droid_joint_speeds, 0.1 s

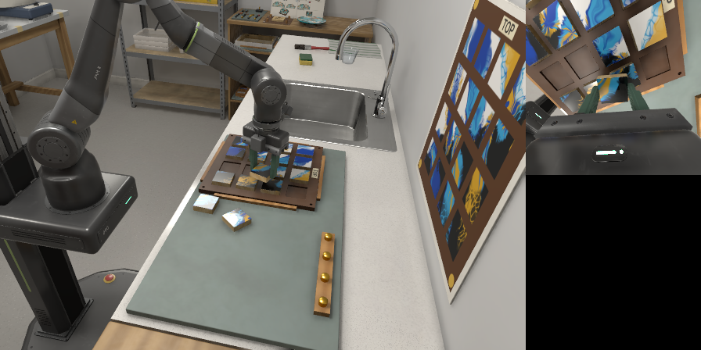R joints -18 37 83 0 60 -49, 562 94 83, 0 -1 -100, 92 -38 0, 51. Torso joints 487. Base. Camera 676 -714 642, -11 81 -58, 98 17 5

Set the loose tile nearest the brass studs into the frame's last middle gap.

[-0.39, -0.05, 0.21, 0.02, -0.17, -0.56, 0.64, 0.000, 0.000, 0.000, 0.00]
